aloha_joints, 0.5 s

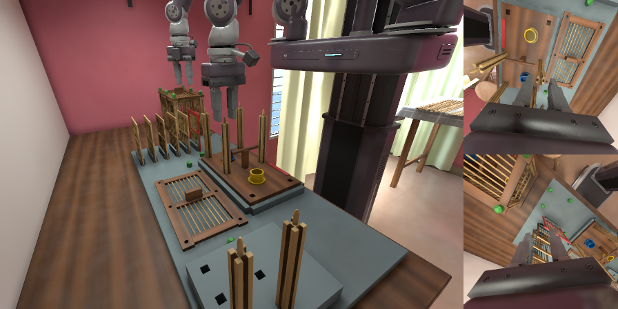R joints 36 24 29 96 0 31 -81, 371 -411 1046, 0 0 -100, -71 70 0, 34. L joints -33 42 13 100 0 24 -55, 401 -34 998, 1 -1 -100, 100 3 1, 32. Torso joints 849. Base. Camera 650 434 1137, -45 -79 -43, -86 51 -3
[-0.577, 0.734, 0.231, 1.742, 0.002, 0.424, -0.965, 0.34, 0.623, 0.414, 0.509, 1.683, 0.005, 0.533, -1.420, 0.36, 0.849, 0.000, 0.000, 0.000]

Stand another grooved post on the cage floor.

[-0.416, 0.660, 0.226, 1.787, -0.098, 0.488, -1.040, 0.34, 0.622, 0.414, 0.509, 1.683, 0.005, 0.533, -1.419, 0.36, 0.849, 0.000, 0.000, 0.000]
